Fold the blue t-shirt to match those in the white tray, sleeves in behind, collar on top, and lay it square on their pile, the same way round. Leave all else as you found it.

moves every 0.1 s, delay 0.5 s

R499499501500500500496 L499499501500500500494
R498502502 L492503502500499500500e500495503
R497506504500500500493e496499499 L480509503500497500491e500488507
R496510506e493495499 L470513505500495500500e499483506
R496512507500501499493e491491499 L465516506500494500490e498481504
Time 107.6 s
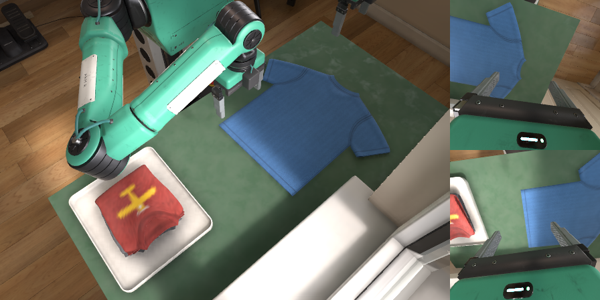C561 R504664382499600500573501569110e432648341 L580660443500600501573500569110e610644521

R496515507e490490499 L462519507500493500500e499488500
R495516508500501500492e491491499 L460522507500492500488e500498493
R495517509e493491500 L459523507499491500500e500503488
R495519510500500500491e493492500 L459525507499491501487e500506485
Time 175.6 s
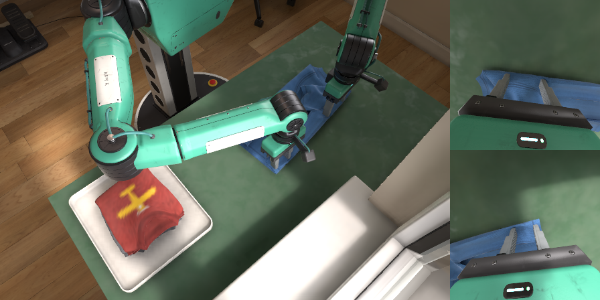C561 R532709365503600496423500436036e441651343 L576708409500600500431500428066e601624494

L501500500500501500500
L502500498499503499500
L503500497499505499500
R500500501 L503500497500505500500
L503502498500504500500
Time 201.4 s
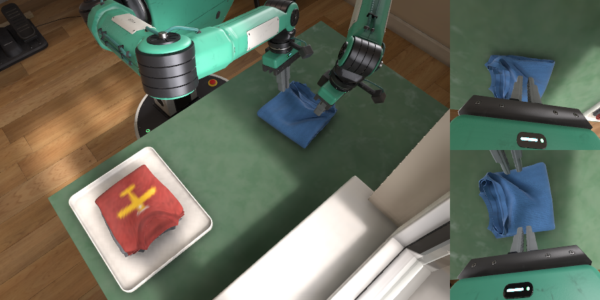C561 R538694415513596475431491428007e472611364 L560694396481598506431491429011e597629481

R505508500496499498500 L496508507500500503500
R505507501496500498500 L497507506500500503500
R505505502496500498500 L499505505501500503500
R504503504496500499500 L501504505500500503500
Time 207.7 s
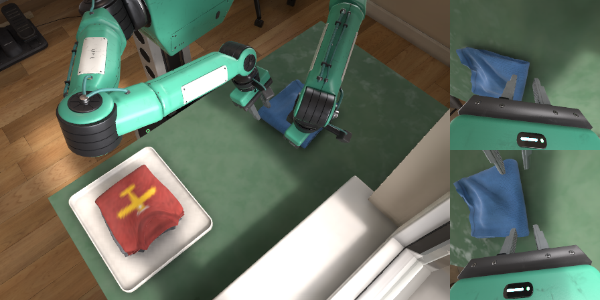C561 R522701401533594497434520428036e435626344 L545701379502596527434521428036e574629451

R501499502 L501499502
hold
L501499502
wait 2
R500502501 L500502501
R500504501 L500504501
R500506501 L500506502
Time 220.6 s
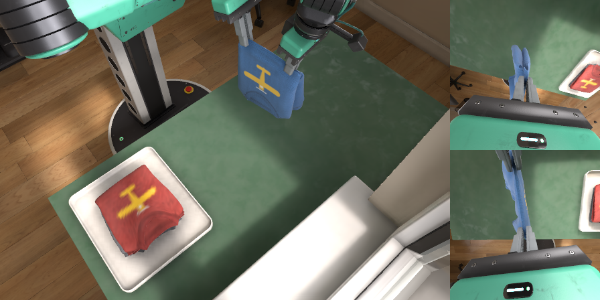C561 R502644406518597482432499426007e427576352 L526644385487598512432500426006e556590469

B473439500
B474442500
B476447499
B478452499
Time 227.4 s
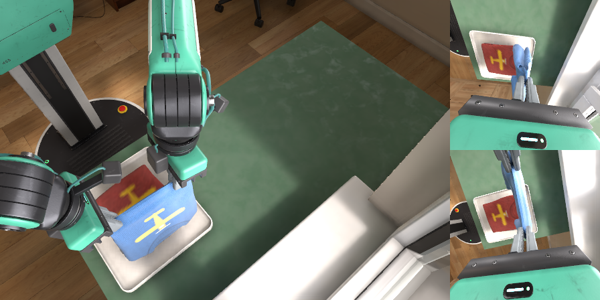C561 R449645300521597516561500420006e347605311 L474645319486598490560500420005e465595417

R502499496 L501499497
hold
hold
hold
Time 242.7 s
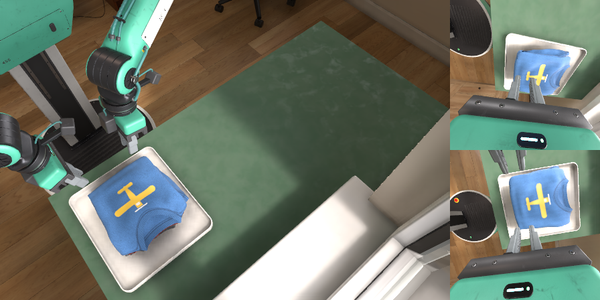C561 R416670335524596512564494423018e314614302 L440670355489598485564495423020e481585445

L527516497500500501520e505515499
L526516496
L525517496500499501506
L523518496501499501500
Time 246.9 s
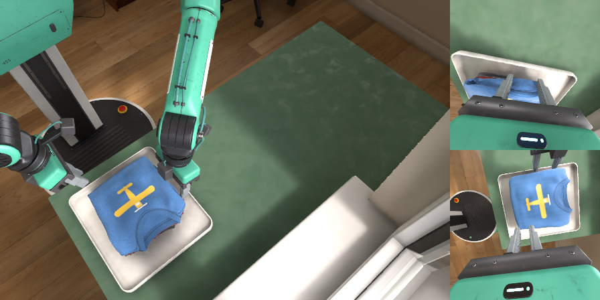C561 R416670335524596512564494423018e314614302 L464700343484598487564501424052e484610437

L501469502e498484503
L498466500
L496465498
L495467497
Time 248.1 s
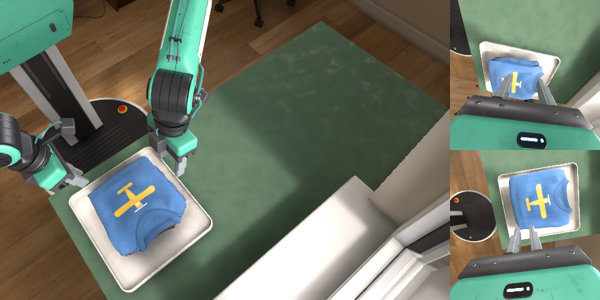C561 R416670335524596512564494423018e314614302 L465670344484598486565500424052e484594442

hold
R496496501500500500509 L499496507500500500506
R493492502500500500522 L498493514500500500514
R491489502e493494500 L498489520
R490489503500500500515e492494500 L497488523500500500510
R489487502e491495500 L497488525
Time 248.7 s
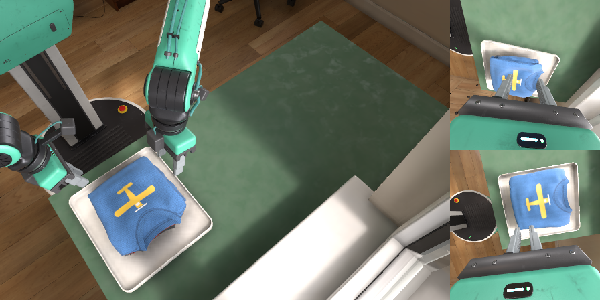C561 R416670335524596512564494423018e314614302 L464669344484598486565500424052e483594442

R487486502500500500516e492495501 L497487527500500500510
R487486502 L497487528
R487485503500500500516 L497486529500500500510e504491525
R486485503 L496486529e503491524
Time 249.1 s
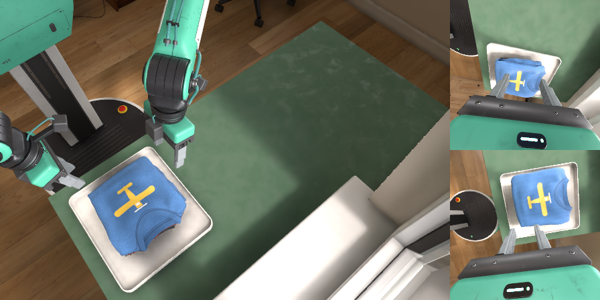C561 R413666335524596512564494423056e310612302 L464665351484598486565500424076e486591449

R486486502500500500512 L496486528500500500508e503493524
R488487502 L497488526e503496522
R490488502500500500509 L497489524501500500506e503498520
R491490501 L498490520e501497516
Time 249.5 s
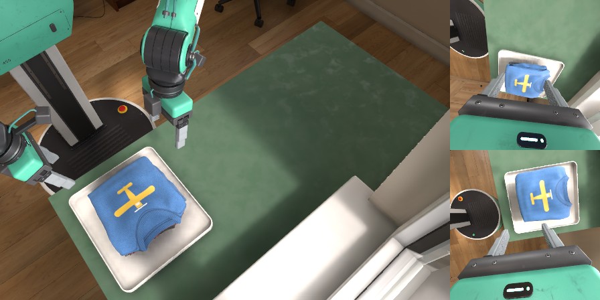C561 R407660336524596512563494423089e305609302 L463660362484598486565500424096e488587461

R492491501 L498492516e501498513
L498495509e501500506
R498498501 L499498504e500500501
Le500500498
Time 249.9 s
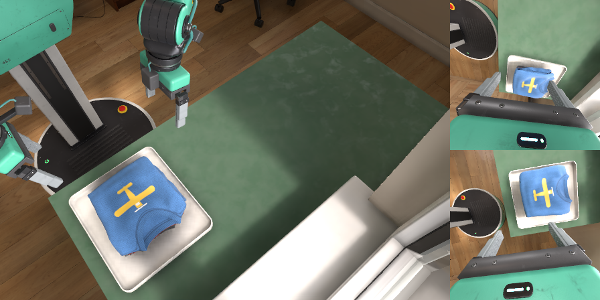C561 R402655337524596512563494423110e300607303 L462655373484598486565500424110e490584471

hold
hold
hold
hold
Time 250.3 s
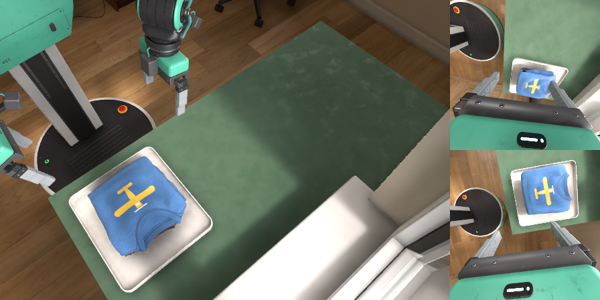C561 R400653337524596512563494423110e298607303 L462653378484598486565500424110e490583475

hold
hold
hold
hold
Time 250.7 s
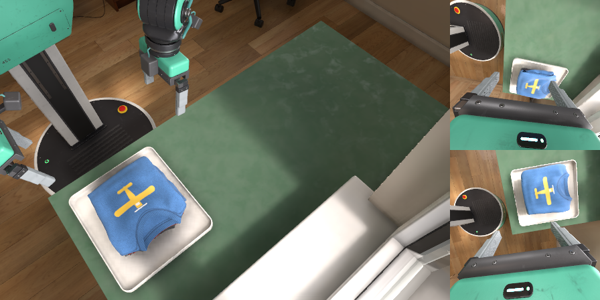C561 R400653337524596512563494423110e298607303 L462653378484598486565500424110e490583475

hold
hold
hold
hold
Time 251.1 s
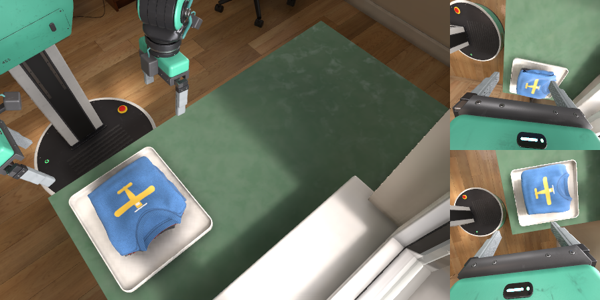C561 R400653337524596512563494423110e298607303 L462653378484598486565500424110e490583475

hold
hold
hold
hold
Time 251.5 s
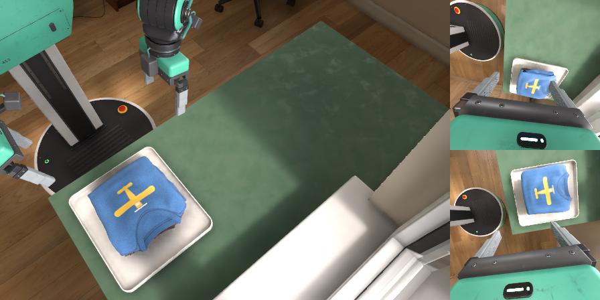C561 R400653337524596512563494423110e298607303 L462653378484598486565500424110e490583475

done
